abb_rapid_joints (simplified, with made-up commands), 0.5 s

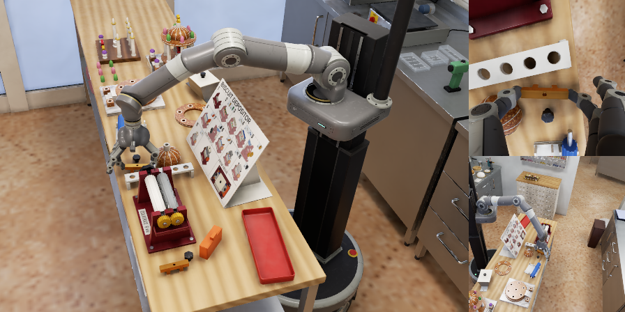R joints 21 67 -24 70 17 59 -30, 627 -373 41, 3 4 -100, 78 -63 0, 84, tips 0 -59 176, 30 95 176, 0 48 178, -30 96 176. Torso joints 899. Base. Camera 1413 928 1333, -54 -55 -64, -74 67 5
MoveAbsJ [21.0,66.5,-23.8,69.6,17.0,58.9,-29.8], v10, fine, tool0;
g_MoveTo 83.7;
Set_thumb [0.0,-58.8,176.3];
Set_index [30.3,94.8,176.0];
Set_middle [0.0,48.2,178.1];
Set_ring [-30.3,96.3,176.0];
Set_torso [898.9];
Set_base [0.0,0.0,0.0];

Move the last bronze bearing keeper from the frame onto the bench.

MoveAbsJ [21.2,67.0,-23.5,69.5,17.5,58.0,-29.7], v20, fine, tool0;
g_MoveTo 68.9;
Set_thumb [0.0,-38.3,174.9];
Set_index [30.3,94.5,176.2];
Set_middle [0.0,19.6,172.9];
Set_ring [-30.3,96.2,176.1];
